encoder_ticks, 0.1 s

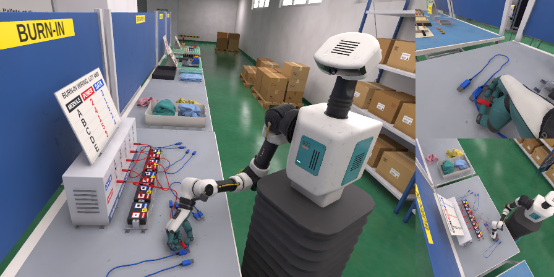R joints -7 15 115 40 -66 11, 410 -182 847, -3 50 -87, 100 7 1, 9, tips 18 29 106, 18 64 108, 6 43 75, -10 40 66, -22 39 60. Torso joints 402. Base. Camera 733 376 1619, -52 -73 -44, -84 54 8
1971,2222,3355,2501,1295,2172,9,18,29,106,18,64,108,6,43,75,-10,40,66,-22,39,60,402,0,0,2048

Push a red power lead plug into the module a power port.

1969,2220,3347,2502,1299,2166,3,17,34,106,19,59,108,6,43,75,-10,40,66,-21,39,60,401,0,0,2048
